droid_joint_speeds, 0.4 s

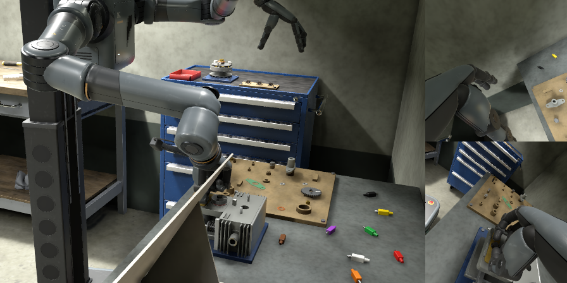R joints 2 76 -8 84 117 -76 -83, 446 -486 75, 0 5 -100, 31 95 5, 4, tips 17 32 108, 25 61 110, 6 44 75, -13 40 67. L joints 80 39 -57 104 55 -95 74, 606 -12 363, 0 0 -100, -100 0 0, 96, tips 17 13 122, 29 -106 123, 6 -107 125, -18 -107 121. Torso joints 746. Base. Camera 524 -1417 522, -7 95 -32, 99 9 4

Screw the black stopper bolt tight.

[0.33, -0.11, -0.19, -0.22, -0.11, -0.43, -0.42, 0.97, 0.000, 0.000, 0.000, 0.000, 0.000, 0.000, 0.000, 0.000, 0.000, 0.000, 0.000, 0.000, 0.00, 0.00, 0.00, 0.01, 0.00, -0.01, 0.01, 0.00, 0.000, 0.000, 0.000, 0.000, 0.000, 0.000, 0.000, 0.000, 0.000, 0.000, 0.000, 0.000, -0.001, 0.000, 0.000, -0.002]
